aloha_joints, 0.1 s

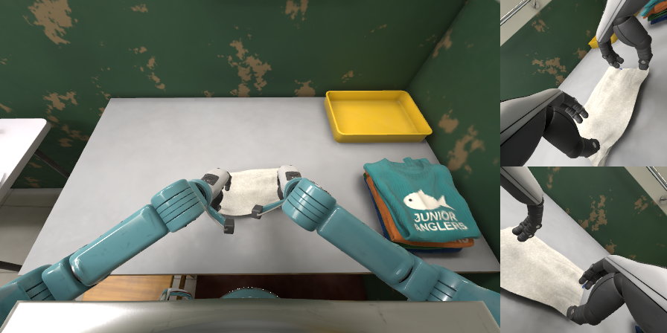R joints 20 21 -52 122 -10 -91 57, 400 -87 65, 6 0 -100, 100 -5 6, 46, tips 15 17 124, 21 77 126, 4 77 125. L joints 20 26 -52 125 0 -82 44, 390 76 64, 6 -1 -100, -97 25 -6, 43, tips 15 -18 124, 21 -76 125, 4 -76 125. Torso joints 330. Base. Head 0 56. Camera 131 0 593, 56 0 -83, 0 -100 0
[0.347, 0.447, -0.900, 2.176, -0.006, -1.426, 0.768, 0.45, 0.015, -0.018, 0.124, 0.021, -0.076, 0.125, 0.004, -0.076, 0.125, 0.349, 0.363, -0.908, 2.134, -0.174, -1.596, 0.991, 0.48, 0.015, 0.017, 0.124, 0.021, 0.077, 0.126, 0.004, 0.077, 0.125, 0.330, 0.000, 0.000, 0.000, 0.000, 0.980]

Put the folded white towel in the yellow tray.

[0.314, 0.463, -0.923, 2.173, -0.058, -1.383, 0.804, 0.45, 0.015, -0.018, 0.124, 0.021, -0.076, 0.125, 0.004, -0.076, 0.125, 0.347, 0.389, -0.939, 2.116, -0.185, -1.539, 1.000, 0.52, 0.015, 0.014, 0.124, 0.021, 0.079, 0.126, 0.005, 0.079, 0.125, 0.330, 0.000, 0.000, 0.000, 0.001, 0.978]
